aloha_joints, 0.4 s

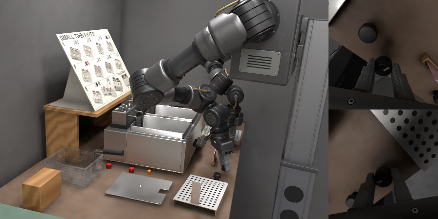R joints 56 25 -126 131 -71 -56 39, 184 -217 821, 0 0 -100, -38 -93 -1, 29. L joints 55 6 -124 122 -58 -42 57, 132 58 821, -21 -17 -96, 63 -78 0, 29. Torso joints 869. Base. Camera -103 1235 1378, 37 -88 -29, -91 -41 6
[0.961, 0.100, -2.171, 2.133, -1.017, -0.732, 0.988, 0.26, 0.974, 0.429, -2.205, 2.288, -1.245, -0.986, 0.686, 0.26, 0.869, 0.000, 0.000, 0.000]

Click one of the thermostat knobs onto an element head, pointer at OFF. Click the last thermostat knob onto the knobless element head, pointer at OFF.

[1.162, 0.065, -2.070, 2.275, -1.123, -0.574, 1.202, 0.00, 1.135, 0.230, -2.220, 2.303, -1.288, -0.810, 1.005, 0.00, 0.869, 0.000, 0.000, 0.000]
